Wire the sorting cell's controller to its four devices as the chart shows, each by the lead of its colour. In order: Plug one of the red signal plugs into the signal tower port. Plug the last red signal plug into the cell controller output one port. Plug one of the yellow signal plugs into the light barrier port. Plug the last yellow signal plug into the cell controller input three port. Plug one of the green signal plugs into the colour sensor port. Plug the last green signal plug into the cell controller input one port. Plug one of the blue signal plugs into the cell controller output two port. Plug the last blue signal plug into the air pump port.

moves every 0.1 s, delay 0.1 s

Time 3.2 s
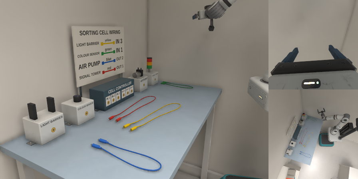C516 R609478594501507600401515500110e670419492

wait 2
B500500502
B500500505
B500500509
B500500514
B500500517
B500500519
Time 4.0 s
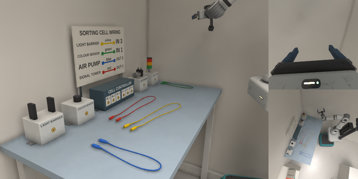C516 R608478593500507600401515499110e670419492

B500500522
B501500524
B500500526
B500500527
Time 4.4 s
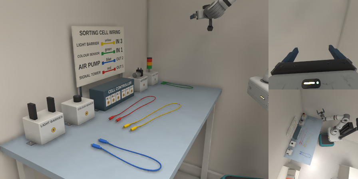C516 R604478590496507600401515495110e669419491

R500500500 B500501528
B500501527
B501501527
B501501526
